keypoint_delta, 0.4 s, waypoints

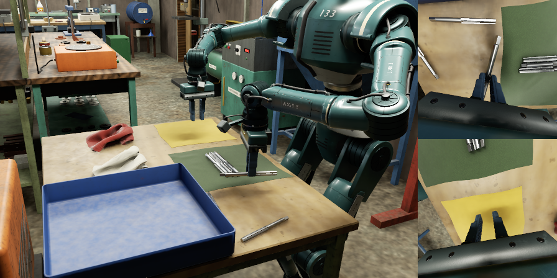R -35 427 1283, 1 100 1, -92 1 -40, 24. L 120 451 911, 0 100 -1, -10 1 99, 13. Base. Camera 518, 1 37 93, 100 -2 0

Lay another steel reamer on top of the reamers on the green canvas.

R500500500 L475500562511501487489501513 B500500500
